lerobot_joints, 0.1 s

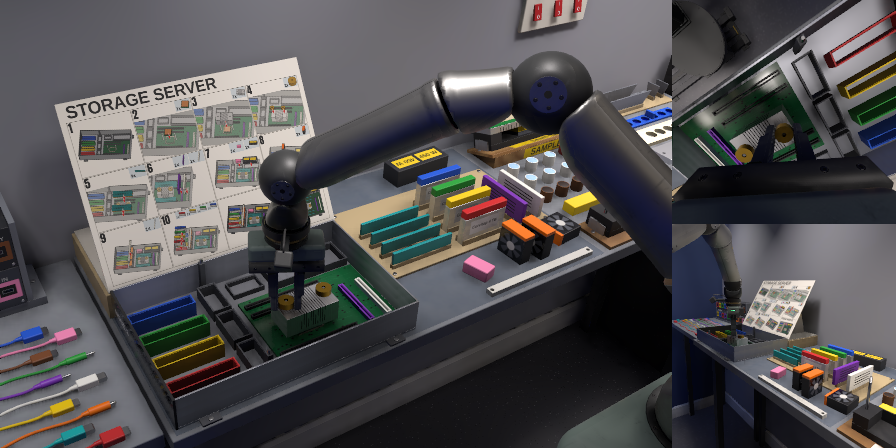R joints -19 49 29 79 -25 58 -101, 537 363 64, 0 0 -100, 45 90 0, 25. Torso joints 533. Camera -227 790 825, 68 -46 -57, -53 -85 4
{"j1.pos": -18.7, "j2.pos": 49.4, "j3.pos": 28.6, "j4.pos": 79.0, "j5.pos": -25.3, "j6.pos": 58.1, "j7.pos": -101.2, "grip.pos": 22, "t1.pos": 533.0}

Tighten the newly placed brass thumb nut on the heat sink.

{"j1.pos": -22.0, "j2.pos": 48.2, "j3.pos": 22.9, "j4.pos": 79.0, "j5.pos": -20.1, "j6.pos": 56.9, "j7.pos": -79.0, "grip.pos": 11, "t1.pos": 533.0}
